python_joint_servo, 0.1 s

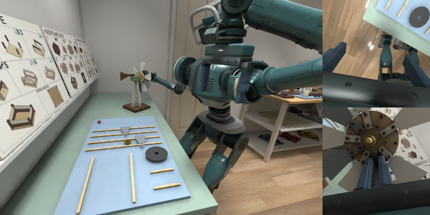R joints -38 41 76 83 143 -90 25, 236 -585 1018, 83 56 8, 2 -18 98, 10. L joints 141 67 -107 115 -58 109 -129, 331 301 1115, 0 -1 -100, 0 -100 1, 110. Torso joints 334. Base. Camera 665 569 1209, -46 -82 -34, -88 48 4
right.servo_j([-0.655, 0.714, 1.324, 1.445, 2.500, -1.571, 0.441])
right.gripper.move(0.010)
left.servo_j([2.466, 1.172, -1.860, 2.008, -1.019, 1.907, -2.255])
left.gripper.move(0.110)
torso.move(0.334)
base.move(0.000, 0.000, 0.000)

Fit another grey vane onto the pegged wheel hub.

right.servo_j([-0.660, 0.693, 1.301, 1.445, 2.534, -1.551, 0.530])
right.gripper.move(0.000)
